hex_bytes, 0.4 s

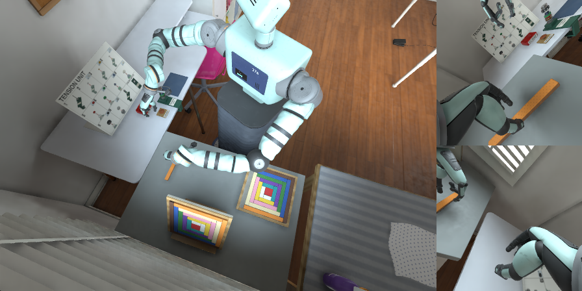R -330 808 537, 1 100 1, -70 1 -71, 18, tips 12 18 105, 12 61 106, 6 36 62. L -219 902 326, 0 100 1, 94 0 -34, 19, tips 13 -17 105, 13 -61 105, 5 -37 62. Base. Camera 940, 0 91 41, 100 0 0

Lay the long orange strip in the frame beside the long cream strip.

800800800800800800C638008008008008008008008008008057F68217F67FF817C4A800800800800800800800800800800800800
